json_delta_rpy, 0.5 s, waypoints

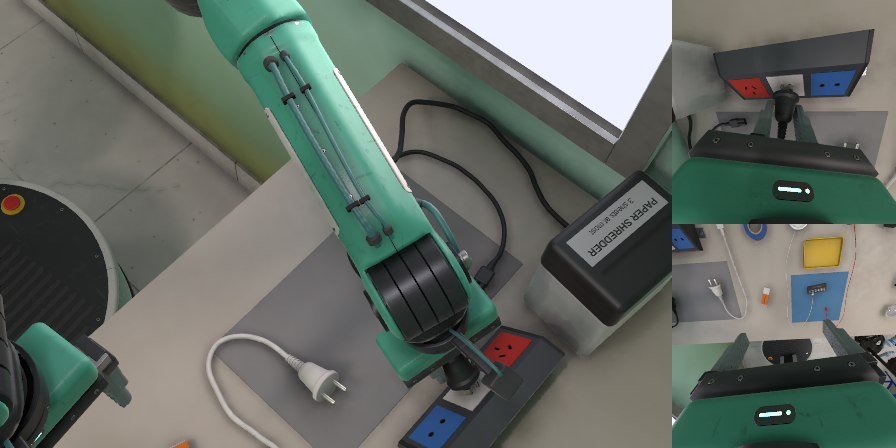R 678 -88 303, 0 0 -100, 0 -100 0, 110. L 850 229 62, 22 18 -96, -37 -90 -25, 29. Camera 910 -79 886, -27 39 -88, 81 59 1

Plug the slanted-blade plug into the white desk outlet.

{"right": {"position": {"x": 2.1, "y": -0.6, "z": -1.4}}, "left": {"position": {"x": 11.9, "y": -3.5, "z": -5.6}, "rotation": {"roll": 0.1, "pitch": -1.4, "yaw": -0.4}, "grip": 0.00}}
